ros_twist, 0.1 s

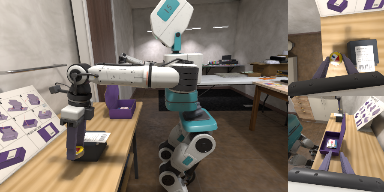R 482 -192 999, -3 71 -70, 100 0 -5, 34. L 466 580 902, 21 4 -98, 7 -100 -2, 54. Base. Camera 187 1004 1206, 9 -96 -27, -100 -8 -4

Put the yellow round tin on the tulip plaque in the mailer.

right_twist: {linear: {x: 0.000, y: 0.000, z: 0.000}, angular: {x: 0.00, y: 0.00, z: 0.00}}
right_gripper: {position: 0.034}
left_twist: {linear: {x: -0.013, y: -0.236, z: 0.069}, angular: {x: 0.00, y: 0.00, z: 0.00}}
left_gripper: {position: 0.050}
cmd_vel: {linear: {x: 0.000, y: 0.000}, angular: {z: 0.00}}
